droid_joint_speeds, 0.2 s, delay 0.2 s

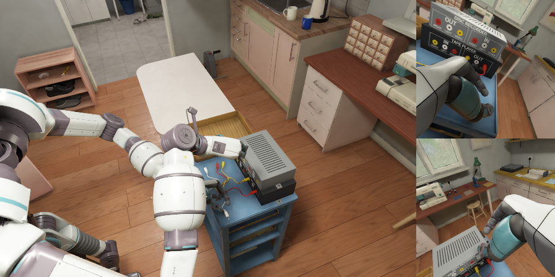R joints 70 38 -56 120 24 -93 119, 725 -73 402, 47 47 -74, 70 -71 0, 12, tips 21 35 153, 23 81 155, 9 54 93. L joints 47 33 -75 102 -14 -43 140, 664 -82 61, 33 -78 -54, -92 -39 1, 9, tips 21 -37 153, 24 -79 155, 9 -54 92. Torso joints 554. Base. Camera 455 -670 1113, 20 68 -71, 93 -35 -7

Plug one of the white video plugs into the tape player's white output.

[0.00, 0.00, 0.00, 0.01, 0.00, 0.00, 0.00, 0.90, 0.000, 0.000, 0.000, 0.000, 0.000, 0.000, 0.000, 0.000, 0.000, 0.41, 0.06, -0.43, -0.23, 0.48, 0.63, -0.29, 0.92, 0.000, 0.000, 0.000, 0.000, 0.000, 0.000, 0.000, 0.000, 0.000, 0.001, 0.000, 0.000, 0.00]
